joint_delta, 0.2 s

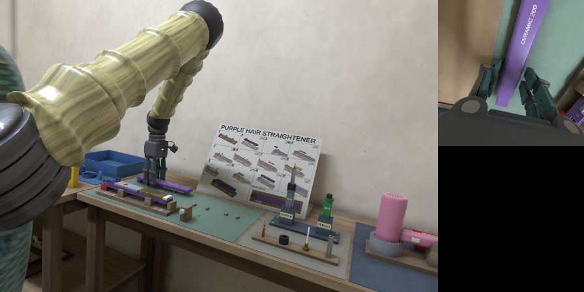R joints 125 -1 43 89 -43 -53 143, 745 139 36, 0 -1 -100, -100 -8 0, 48. Torso joints 491. Base. Camera -101 -634 368, 85 50 -16, 52 -85 10

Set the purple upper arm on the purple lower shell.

R500500500500500499500479
